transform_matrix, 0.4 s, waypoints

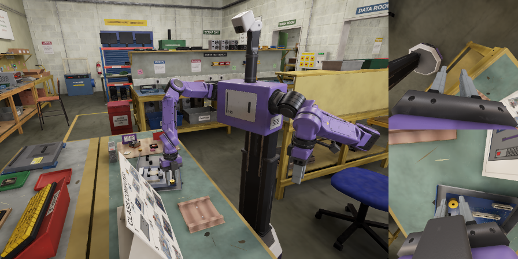R 549 -52 31, 0 0 -100, 97 -24 0, 29. L 329 420 175, 0 0 -100, 99 17 0, 33. Base. Camera 1037 675 599, -62 -71 -34, -75 66 -2
right matrix: 0.239 0.971 -0.001 0.549 0.971 -0.239 0.003 -0.052 0.003 -0.002 -1.000 0.031; gripper: 0.029
left matrix: -0.170 0.985 0.001 0.329 0.985 0.170 -0.003 0.420 -0.003 0.001 -1.000 0.175; gripper: 0.033
base: 0.000 0.000 0.000

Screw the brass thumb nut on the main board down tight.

right matrix: -0.682 0.731 0.003 0.549 0.731 0.682 0.003 -0.051 0.000 0.004 -1.000 0.031
left matrix: -0.170 0.985 0.001 0.328 0.985 0.170 -0.002 0.419 -0.003 0.001 -1.000 0.176
